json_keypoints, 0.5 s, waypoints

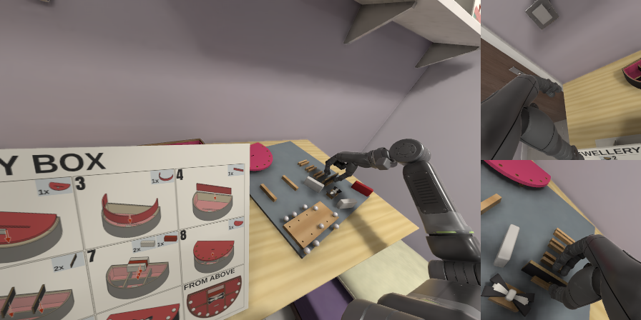R 337 -677 46, 8 -1 -100, 100 -4 8, 20, tips 15 30 125, 24 64 126, 6 64 125, -10 40 66, -21 39 60. L 510 83 405, 0 0 -100, -100 0 0, 96, tips 15 12 123, 23 -106 124, 6 -106 125, -10 -40 67, -21 -39 60. Base. Head -38 22. Camera 230 -60 388, 57 -57 -59, -59 -78 19
{"right": {"points": [327.0, -676.8, 165.4, 317.0, -676.6, 44.1, 356.8, -678.3, 47.4], "thumb": [15.0, 29.5, 124.6], "index": [23.9, 64.4, 125.6], "middle": [6.1, 64.5, 125.2], "ring": [-9.7, 40.4, 65.6], "little": [-21.4, 39.0, 59.6]}, "left": {"points": [510.4, 83.4, 525.3, 452.1, 83.5, 405.4, 568.1, 83.5, 405.1], "thumb": [15.1, 12.3, 123.0], "index": [23.2, -105.6, 124.3], "middle": [5.9, -106.2, 125.3], "ring": [-9.7, -39.8, 66.5], "little": [-21.0, -39.0, 59.9]}, "base": [0.0, 0.0, 0.000], "head": [-0.670, 0.387]}

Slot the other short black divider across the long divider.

{"right": {"points": [325.8, -677.3, 165.7, 321.8, -677.4, 44.9, 349.6, -678.6, 47.2], "thumb": [15.0, 35.5, 124.6], "index": [23.9, 58.4, 125.7], "middle": [6.1, 59.5, 125.2], "ring": [-9.7, 40.4, 65.8], "little": [-21.2, 38.9, 59.1]}, "left": {"points": [510.2, 83.4, 525.3, 452.1, 83.5, 405.3, 568.1, 83.5, 405.2], "thumb": [15.0, 12.0, 123.1], "index": [22.6, -105.7, 124.2], "middle": [5.5, -106.2, 125.3], "ring": [-9.8, -39.8, 66.3], "little": [-21.4, -39.2, 60.2]}}
